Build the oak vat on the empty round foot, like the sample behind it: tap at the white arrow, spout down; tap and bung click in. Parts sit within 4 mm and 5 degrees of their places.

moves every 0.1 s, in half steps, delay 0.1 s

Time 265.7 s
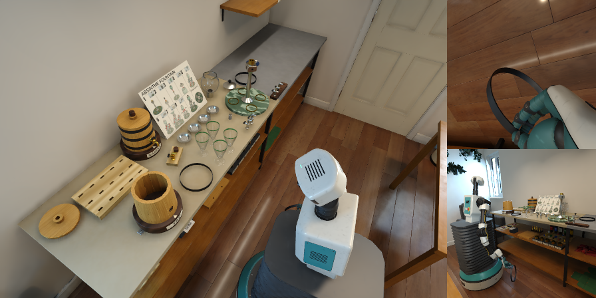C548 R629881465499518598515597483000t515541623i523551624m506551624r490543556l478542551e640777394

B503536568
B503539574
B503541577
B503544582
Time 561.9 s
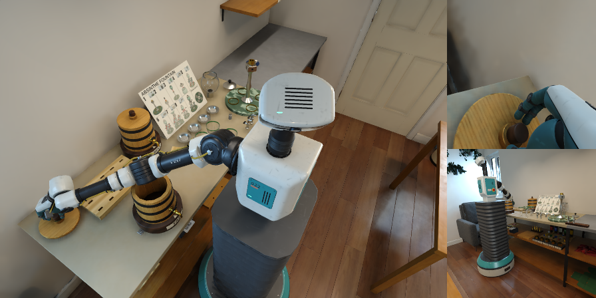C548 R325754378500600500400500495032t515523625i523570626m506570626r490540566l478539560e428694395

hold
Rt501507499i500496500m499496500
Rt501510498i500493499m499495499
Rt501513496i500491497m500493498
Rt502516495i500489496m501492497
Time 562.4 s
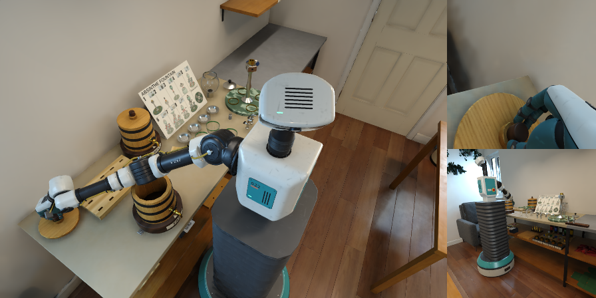C548 R325754378500600500400500495021t516528625i521565626m503564626r490540566l478539560e428694395

Rt502518494i499488495m501492496
Rt502521493i499487495m501492496
Rt502523492i498486494
hold
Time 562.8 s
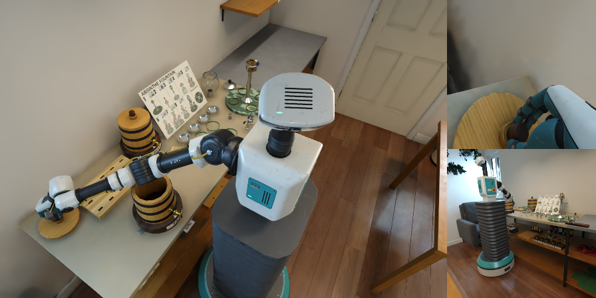C548 R325754378500600500400500495019t516529625i521564625m504562625r490540566l478539560e428694395

hold
hold
hold
R504492501
hold
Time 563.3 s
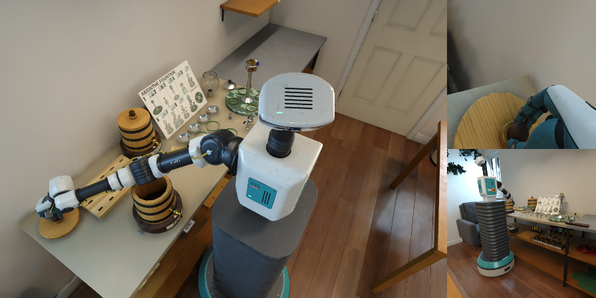C548 R325754378500600500400500495019t516529624i520564625m504563625r490540566l478539560e428694395

hold
hold
R506484500
R506476500
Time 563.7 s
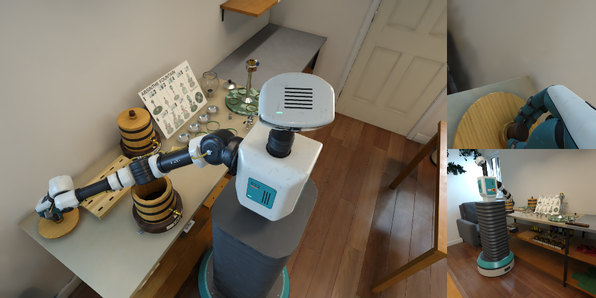C548 R325754378500600500400500495019t517529624i520564625m504563625r490540566l478539560e428694395

R504472501
R504476501
R506482500
hold
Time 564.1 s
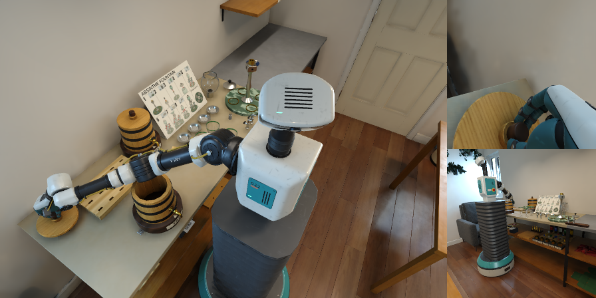C548 R325750378500600500400500495019t517529625i520564625m504563625r490540566l478539560e428694398

R504492501
hold
hold
R505474496500498500500
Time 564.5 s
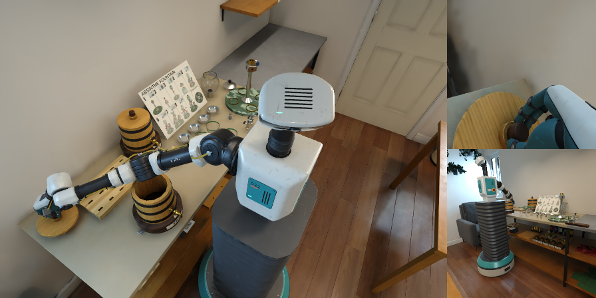C548 R325750378500600500400500495019t517529625i520564625m504563625r490540566l478539560e428693398

R507456489500494500500
R511446474501488502500
R516450456500480500500
R520446429500468500500
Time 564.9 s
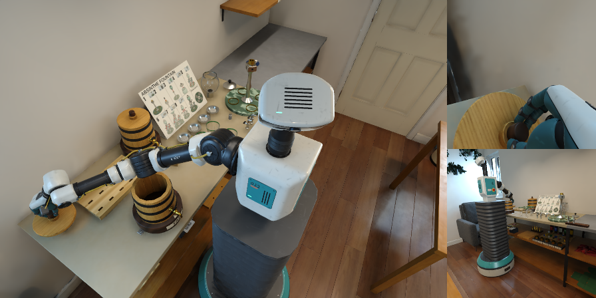C548 R326741373500600500401500487019t517529625i520564625m504562625r490540566l478539560e428691402

R527446410500460500500
R533444400498456501500
R537444401498454501500
R543442406500452500500
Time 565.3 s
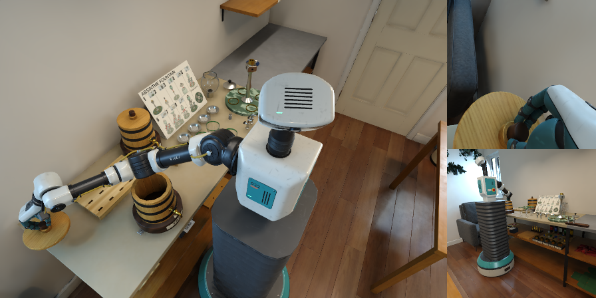C548 R332731354500600500409500458019t517529625i520564625m504562625r490540566l478539560e427691399

R548440408500452500500
R556440416500452500500
R566440420499450498500
R574438427499450498500
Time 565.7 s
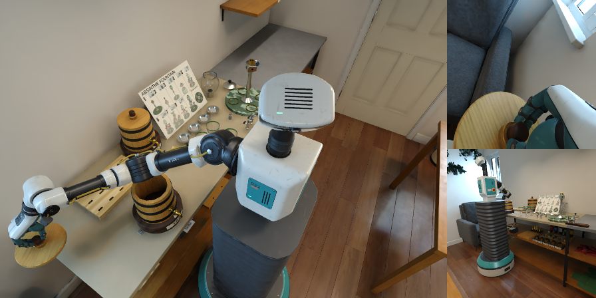C548 R342720336500600501429500430019t517529625i520564625m504562625r490540566l478539560e426690394

R581438436498450501500
R586440447498450501500
R592442453499450498500
R597442460499452498500
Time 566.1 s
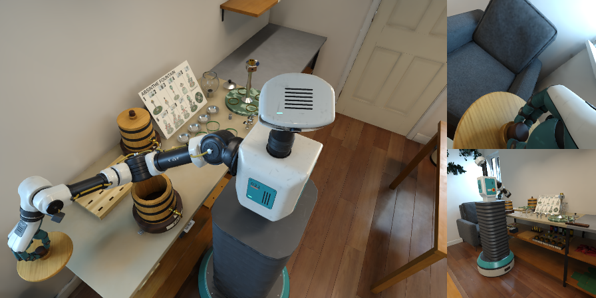C548 R359709324499600500458500409019t517529625i520564625m504562625r490540566l478539560e425689395

R600442466499454498500
R600446472499456498500
R597448475499458498500
R580458480499468498500
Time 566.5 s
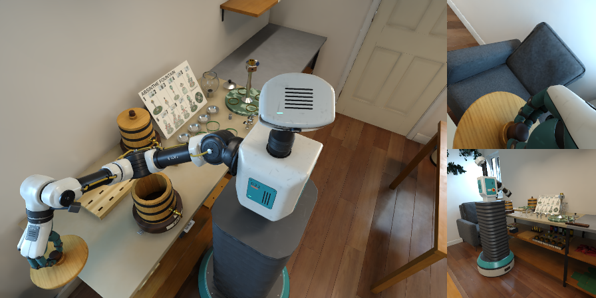C548 R379698317499600500488500401019t517529625i520564625m504562625r490540566l478539560e424687397

R557470487500478500500
R531482493499488498500
hold
R504496501
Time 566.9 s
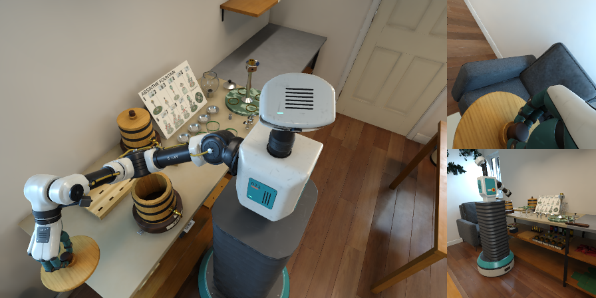C548 R386695315500600500499500400019t517529625i520564625m504562625r490540566l478539560e424686396

hold
hold
hold
hold
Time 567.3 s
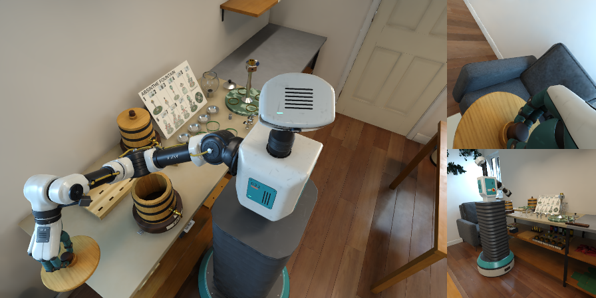C548 R386695316500600500499500400019t517529625i520564625m504562625r490540566l478539560e424686397

R502496499
hold
R502496499
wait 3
B499502497
B497506488
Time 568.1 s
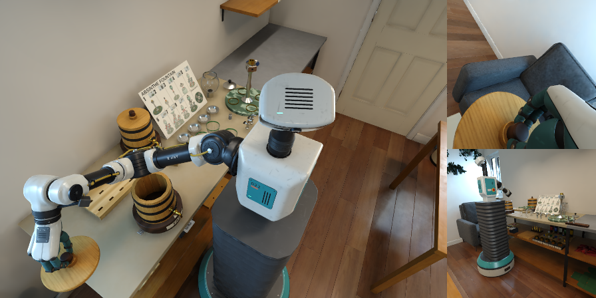C548 R386695315500600500499500400019t517529625i520564625m504562625r490540566l478539560e424686396

R504494501 B494513474
B491521460
R509492502501500502500 B488528447
B486533437
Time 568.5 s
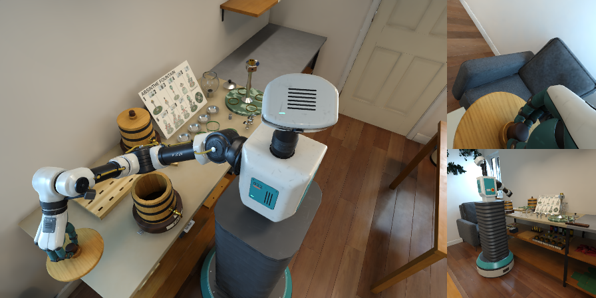C548 R388696328500600500491500400019t517529625i520564625m504562625r490540566l478539560e436686407

B485537429
B485540423
B484541422
B484542421
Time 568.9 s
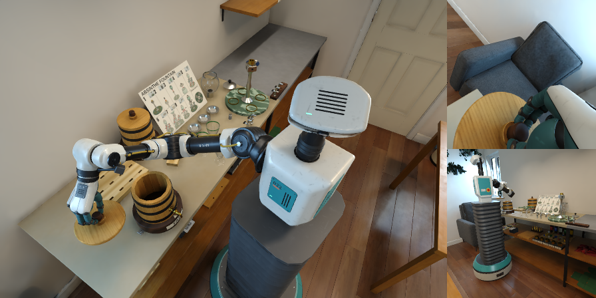C548 R401695356500600500470500404019t517529625i520564625m504562625r490540566l478539560e464687424

B484540424
B486537430
B487532438
B489527449
